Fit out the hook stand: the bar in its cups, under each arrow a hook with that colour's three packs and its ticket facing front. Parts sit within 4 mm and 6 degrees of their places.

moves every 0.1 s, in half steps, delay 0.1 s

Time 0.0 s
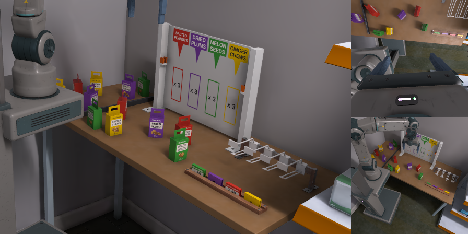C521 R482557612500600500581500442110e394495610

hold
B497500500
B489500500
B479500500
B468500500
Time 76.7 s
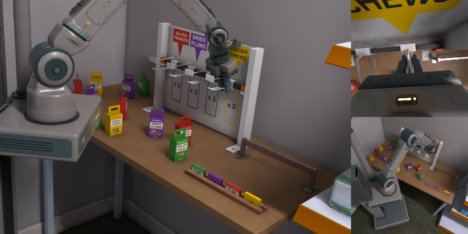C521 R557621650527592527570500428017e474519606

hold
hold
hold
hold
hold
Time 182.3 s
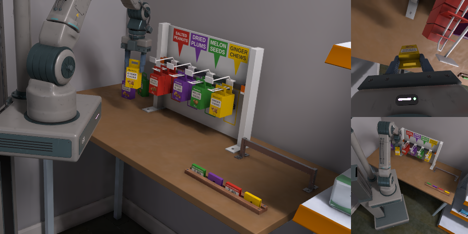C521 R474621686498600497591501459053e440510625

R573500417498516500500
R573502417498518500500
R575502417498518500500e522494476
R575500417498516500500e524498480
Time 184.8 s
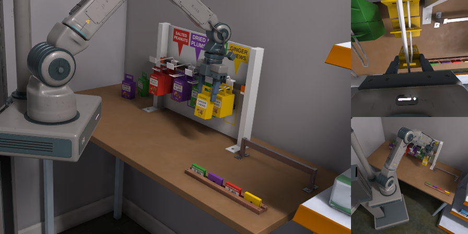C521 R539625633492599492569500428053e471521614

R516508518
R516506516502500498500
R516502514506500494500
R516502514510500490500
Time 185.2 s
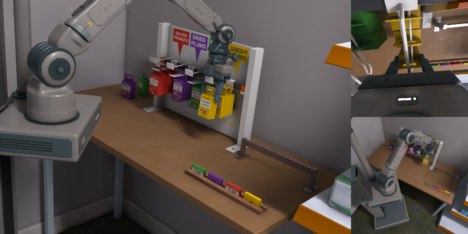C521 R542626636491599491569500428053e475525617

R514502514512500488500
R512504510510500490500
R508504506508500492500
hold
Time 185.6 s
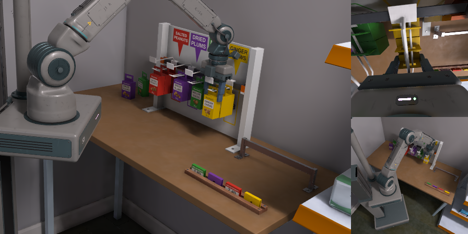C521 R545627639499600499569500428053e474523615

R500500500
hold
hold
R500500500500500500519
hold
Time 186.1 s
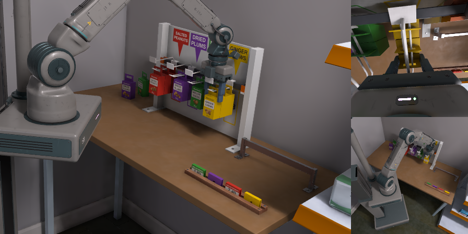C521 R545627639500600500569500428053e474523615

hold
hold
hold
hold
R496486496
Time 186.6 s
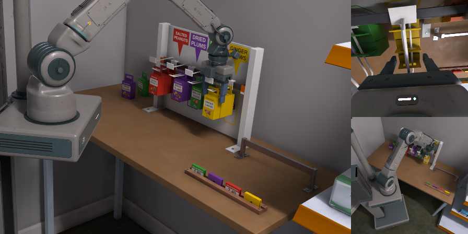C521 R545627639500600500569500428072e474523615

R488474490
R470472470
R449480455
R429488449500506500500
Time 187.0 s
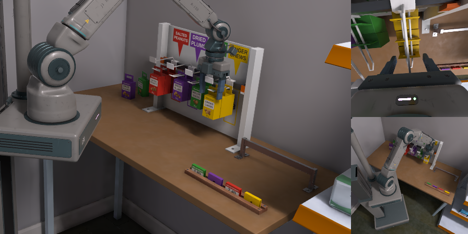C521 R541623635500600500569500428072e471519612

R413494459500512500500
R400500487500524500500
R394502515500534500500
R392504531500538502500
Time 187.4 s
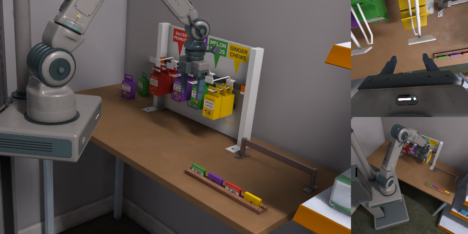C521 R519622630501600500557500417072e455507607

R392506533498538502500
R396506529498538500500
R404506529500534500500
R428504521500526502500
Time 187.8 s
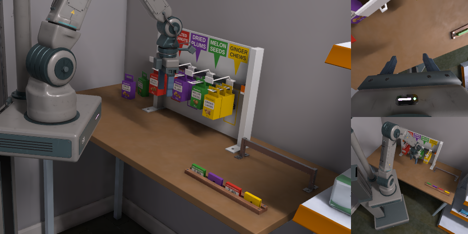C521 R497623637501600500532499405072e442502607

R456502513500518502500
R480502506
hold
hold
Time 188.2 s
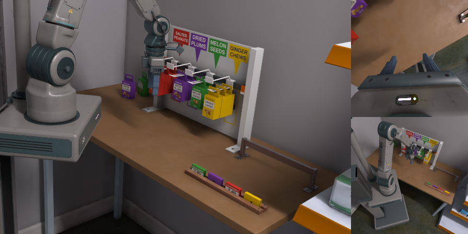C521 R491624639500600500524500403072e440501607

hold
B501500503
B503500510
R500500500 B506500522
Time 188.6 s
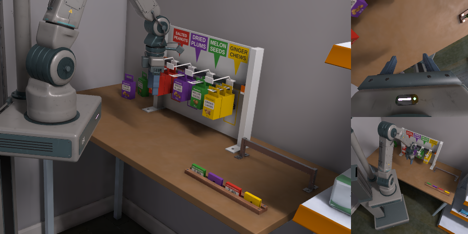C521 R491624639500600500525500403072e440502607

B509500535
R498500502 B512501546
B515501555
B518501562
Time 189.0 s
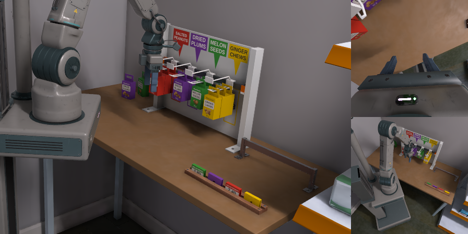C521 R487624651500600500538500407072e441502612

B520501567
B521501573
B521502577
B522502580
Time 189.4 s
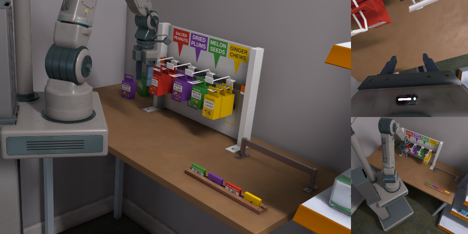C521 R480624666500600500554500416072e441502618

B522502580
R500500500 B522502577
B521502574
B519502569
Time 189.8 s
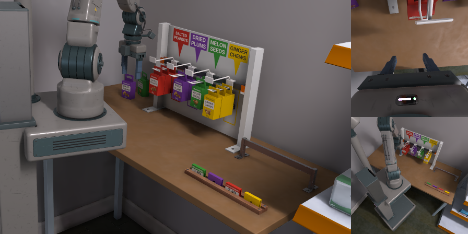C521 R466624682500600500572500431072e440502626

B517501562
B515501554
B513501545
B510501536
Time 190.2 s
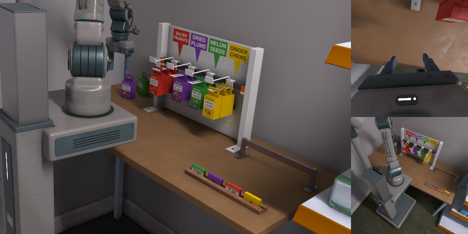C521 R452624693500600500584500446072e437502634

B507501524
R502500498 B504501513
hold
R502498500
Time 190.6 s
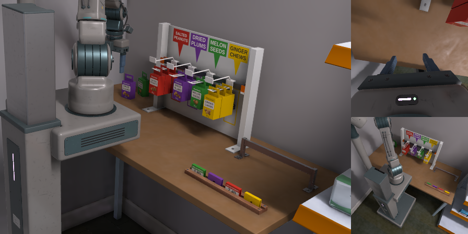C521 R449624695500600500587500450072e437502636

hold
hold
hold
R502502514 B500500500
R506506534500502500500
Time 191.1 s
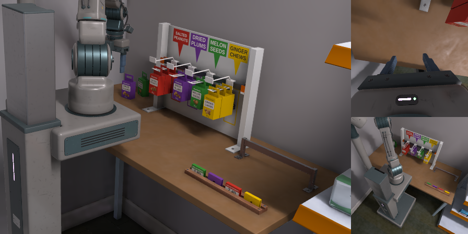C521 R449624695500600500587500450072e437502637

R513514564
R517520588500504500500
R519522602
R519522608500504500500
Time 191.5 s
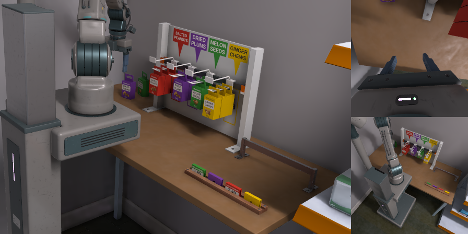C521 R452627710500600499586500448072e437509651

R519524610502504500500
R519524610502506500500
R521522608
R521522608502504500500
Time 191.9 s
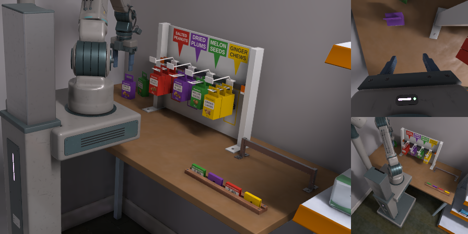C521 R456631731500600499584500446072e438519663

R519526598502504500500
R515530582502504500500
R509532552
R502532522
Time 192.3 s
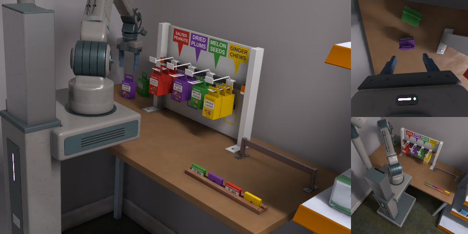C521 R460637753500600500582500443072e441538679

R500520504
hold
hold
hold
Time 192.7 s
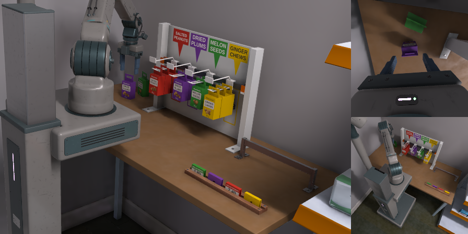C521 R460641755500600500582500443072e441539680

hold
R502512500
R502528500
R502548502500498500500
R502558502
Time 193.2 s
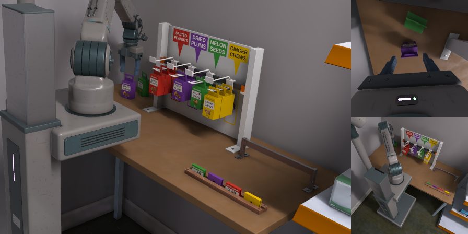C521 R460645755500600500582500443072e442542682

R502552500e496532518
R502534498
R500516498
hold
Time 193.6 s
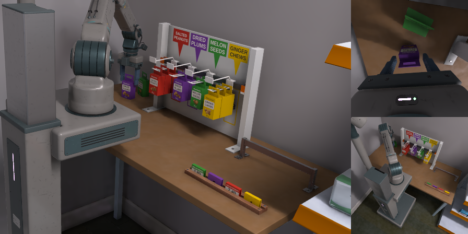C521 R460654755500600500583500444072e441547684

hold
R500500500500500500480
hold
hold
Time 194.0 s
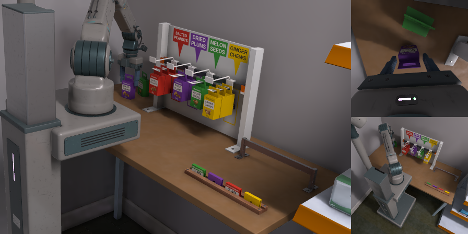C521 R461655755500600500583500444061e441547684

hold
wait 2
R500486500
R500468500
R500440500
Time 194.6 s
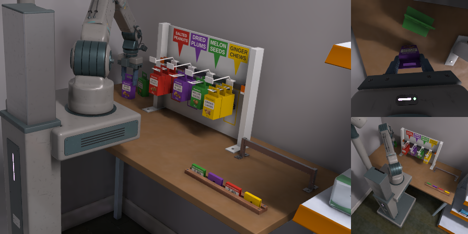C521 R461653755500600500583500444053e441545683

R500416500
R500400500
R498398498
R500406490
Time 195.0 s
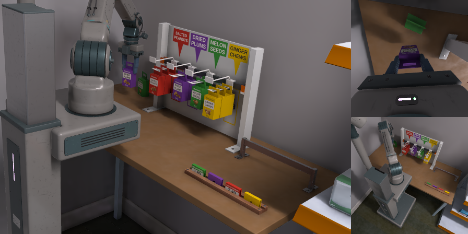C521 R461635755500600501583500444053e441535677

R500418476498502500500
R499446448498504500500
R501474422498504500500
R501492402498506502500
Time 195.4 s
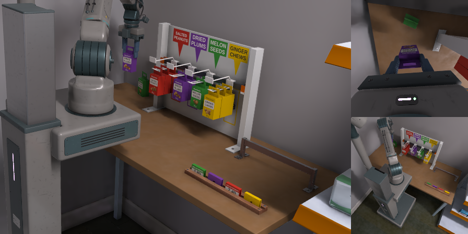C521 R460621749500600500582500443053e440527671

R501498394498508502500
R505500392498508502500
R509500394496506502500
R519502394496506502500e501458440
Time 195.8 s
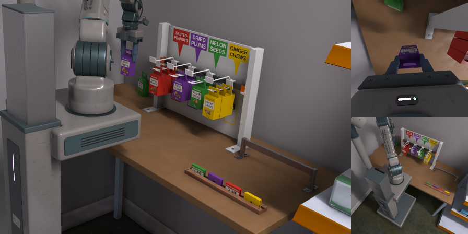C521 R461620724499600499579500438053e440511654

R525502396498506500500
R533500400498508500500
R541500401496508502500
R549502403496506502500
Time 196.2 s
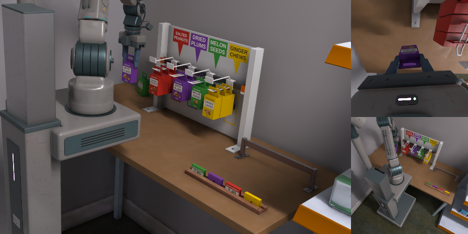C521 R466620705498600498576500435053e441505644

R553502407498506502500
R555502409498508502500
R557502411498508502500
R563504415496506500500
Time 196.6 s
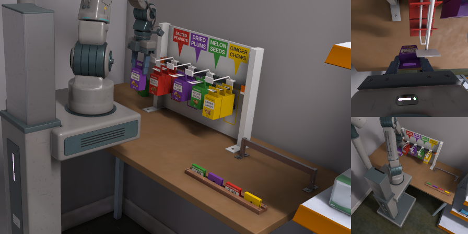C521 R477621685496600497572501431053e447500633

R571506425496504500500
R579510447498504500500
R582514467
R564512483
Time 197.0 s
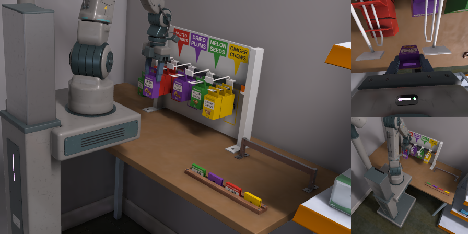C521 R494623668495600495569500428053e454500631

R542508493
R518504500500500500500
hold
hold
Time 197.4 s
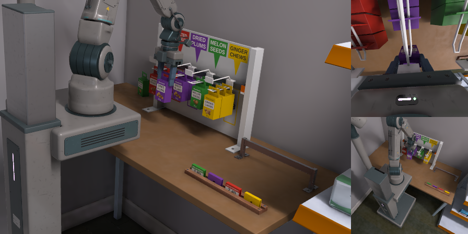C521 R502624667495600495569500428053e457501633

hold
hold
R506500504498500502500
R512500510494500506500
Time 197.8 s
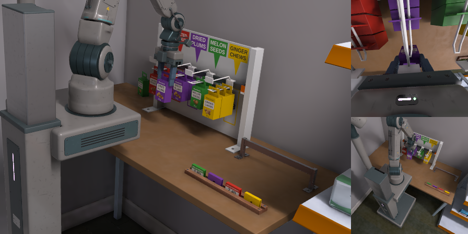C521 R502624667495600495569500428053e457501633

R516502516492500508500e510516534
R518504518494500506500e510518536
R518506516496500504500
R518506516
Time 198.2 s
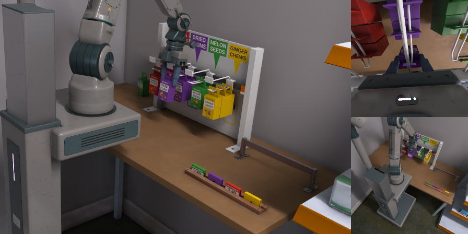C521 R505625670490599491569500428053e459504639

R516506516502500498500
R516504516506500494500
R516502516510500490500
R516502516512500488500
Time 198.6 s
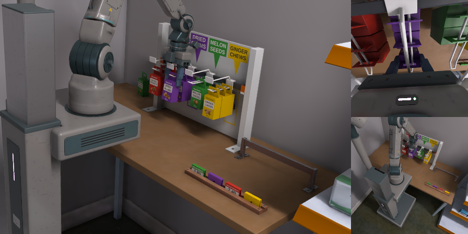C521 R509626674493599493569500428053e461506642

R512502512510500488500
R508504506508500492500
R504504502
R502502500502500498500
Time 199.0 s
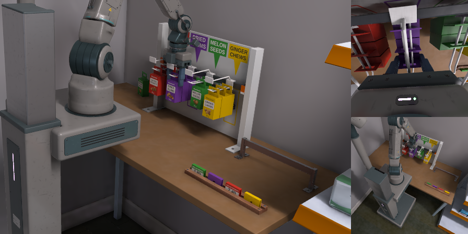C521 R511627676500600500569500428053e461506641

hold
hold
R500500500500500500519
hold
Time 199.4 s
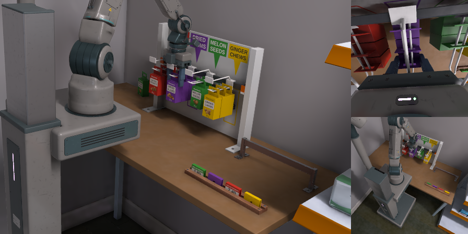C521 R511627676500600500569500428053e461506641

hold
hold
hold
hold
R496486496
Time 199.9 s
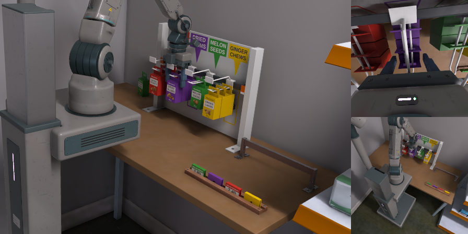C521 R511627676500600500569500428072e461506641

R490474490
R474474474
R456482461
R439488453
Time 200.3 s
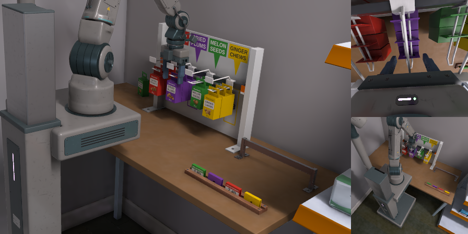C521 R506622671500600500569500428072e456501633

R427492457
R418498489500504502500
R410502525500506502500
R409506545498506500500
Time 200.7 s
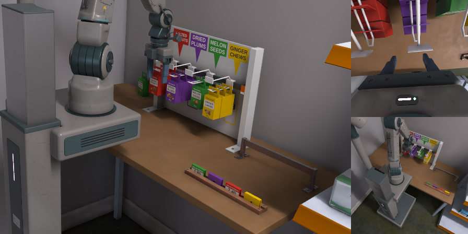C521 R488622669500600500568500426072e450498624

R409506551498506500500
R411506559500506500500
R417508565502506500500
R429510577500506502500
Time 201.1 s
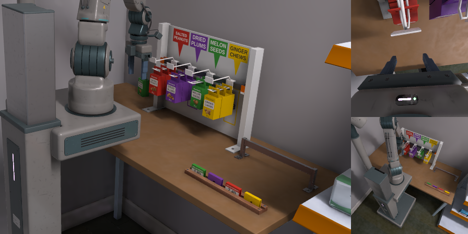C521 R469623681501600500564499423072e444499629

R445512589500508502500
R467514598500508500500e473532572
R485516604502506500500e479538578
R505516606502506500500e491544578
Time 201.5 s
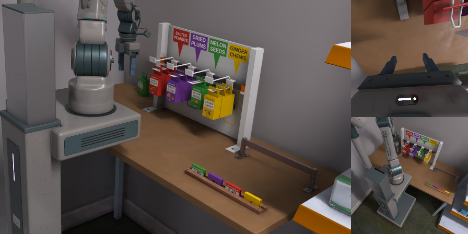C521 R461626699501600499561499420072e439503640

R519516604502506500500
R525516604500506500500
R527514604500506500500
R527516604502506500500
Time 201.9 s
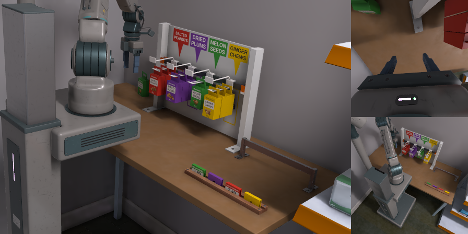C521 R465629721501600499557499418072e439513656

R527516604502506500500
R527516604502506500500
R527516604502506500500
R527516604502506500500
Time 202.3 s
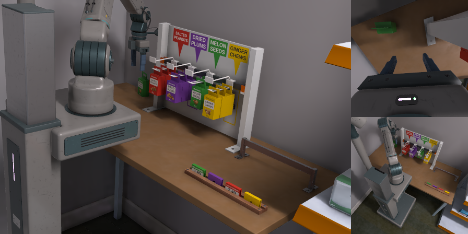C521 R471632743501600499553499415072e442528671

R525516602502506500500
R523520592502506500500
R519524574502504500500
R513528544
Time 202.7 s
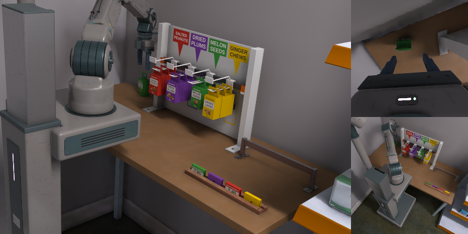C521 R476636764501600499549499413072e448547684

R504528518
R502516504
hold
hold
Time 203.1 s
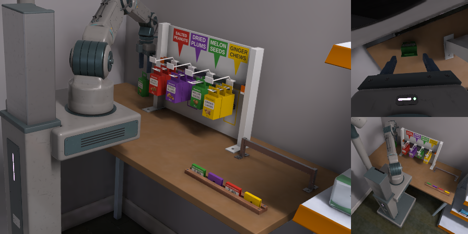C521 R477641768501600500549500413072e451557688

R500498500
hold
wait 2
R500512500
R500528500500502500500
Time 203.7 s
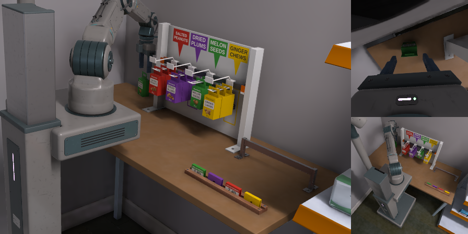C521 R477641768501600500549500413072e451556688

R500550502
R500560502
R500552500
R500534498500500502500
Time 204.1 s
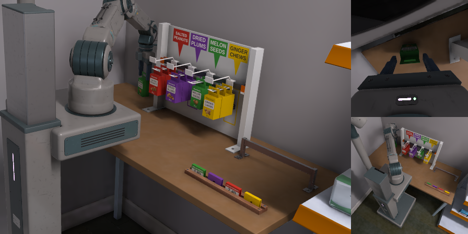C521 R477652768501600500548500412072e451562689

R500516498
hold
hold
R500498500500500500480
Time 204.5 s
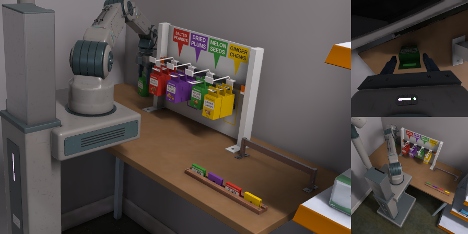C521 R477655768500600500548500412072e452564690

hold
R500500500
hold
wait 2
R500486500
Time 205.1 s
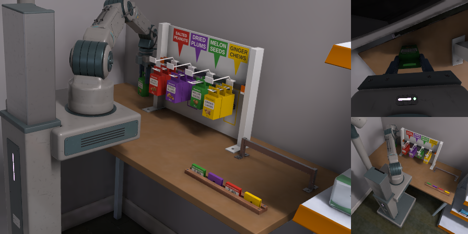C521 R477655768500600500548500412053e452564690

R500468500
R500438500
R500414500
R500398500e490456486
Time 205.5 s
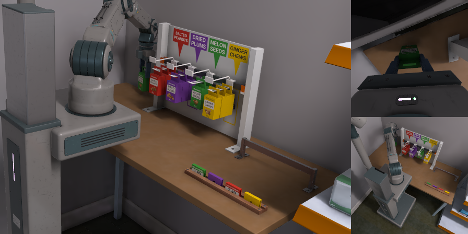C521 R477646768500600500548500412053e451561689

R500396498e490456484
R496404490
R496420474498498500500
R485450446498496500500
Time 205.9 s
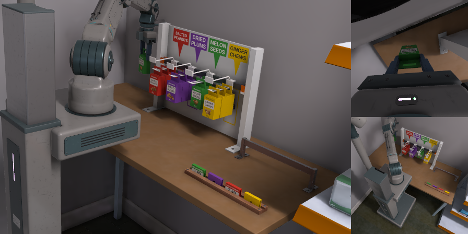C521 R476623765500600499549500413053e449547684

R477476420500496500500
R471492400500494500500
R471496394498494502500
R471500394498494502500
